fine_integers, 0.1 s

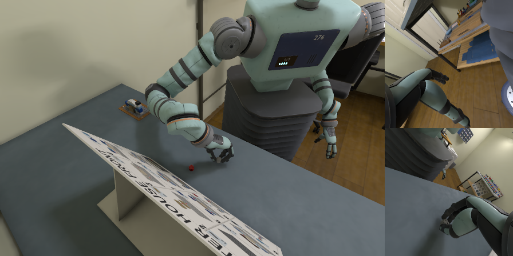R 347 -314 826, 0 0 -100, 3 100 0, 8, tips 13 28 104, 20 48 105, 5 50 105. L 175 250 570, -1 0 -100, -100 0 1, 81, tips 13 10 103, 18 -89 104, 3 -90 105. Base. Camera 692 -418 1286, -73 6 -68, 12 99 -4
34675,-31373,82611,-513,-31371,37,834,1264,2833,10377,2048,4820,10473,478,5035,10500,17465,25023,57037,22178,-22195,-105,8060,1272,1032,10332,1782,-8903,10426,346,-8952,10525,0,0,0

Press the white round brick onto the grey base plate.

34185,-31705,85730,-519,-31365,18,0,1303,3821,10084,1944,4385,10311,478,4531,10298,17472,25025,57033,22187,-22205,-89,8060,1272,1032,10332,1782,-8903,10426,346,-8952,10525,0,-1,1
